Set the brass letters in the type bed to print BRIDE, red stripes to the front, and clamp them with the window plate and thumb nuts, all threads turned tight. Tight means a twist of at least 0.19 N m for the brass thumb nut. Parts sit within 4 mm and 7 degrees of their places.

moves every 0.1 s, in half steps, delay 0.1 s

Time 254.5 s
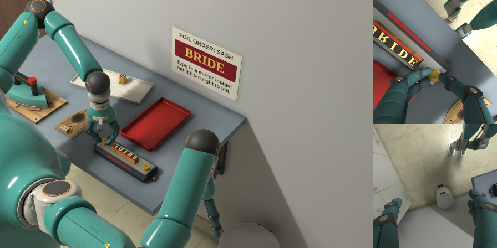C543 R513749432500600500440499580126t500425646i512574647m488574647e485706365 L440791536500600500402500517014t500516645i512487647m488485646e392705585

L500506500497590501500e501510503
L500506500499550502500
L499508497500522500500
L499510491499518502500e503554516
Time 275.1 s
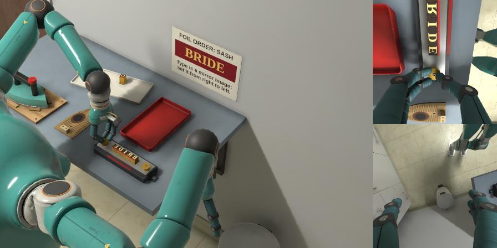C543 R513749432500600500440500580126t500425646i512574647m488574647e485707365 L440790537500600501428501431006t500510645i512486646m488488647e391705585

L503512497497558501500
L503512497497556501500e503510503
L503512497498556499500e501504503
L503512497498558499500e501504503
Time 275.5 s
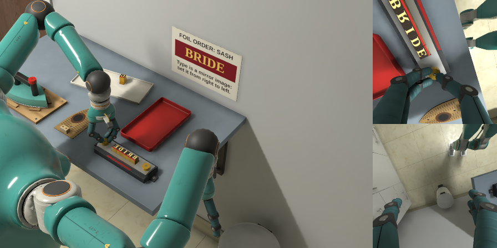C543 R513749432500600500440500580126t500425646i512574647m488574647e485707365 L440790537500600501404500471006t500510645i512487646m488488647e391705586

L503512497498558499500e504508501
L501512496498556499500
L501512496497542501500
L501512496497528501500
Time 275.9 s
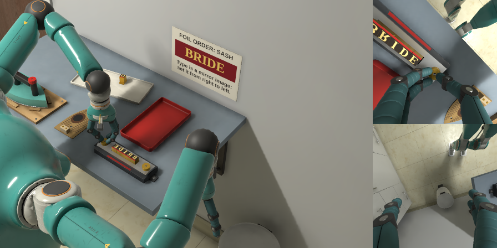C543 R513749432500600500440500580126t500425646i512574647m488574647e485707365 L440790537500600501400500505006t500510645i512487646m488488647e391706586

L501512496498522499500
L501512496498522499500
L501512496498522499500
L501512496498520499500
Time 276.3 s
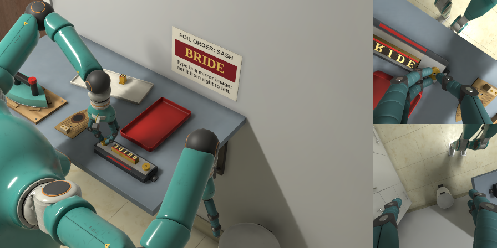C543 R513749432500600500440500580126t500425646i512574647m488574647e485707365 L440790537500600500402500522006t500511645i512487646m488488647e391707586

L501512496498518499500
L502500501500500500500
hold
hold
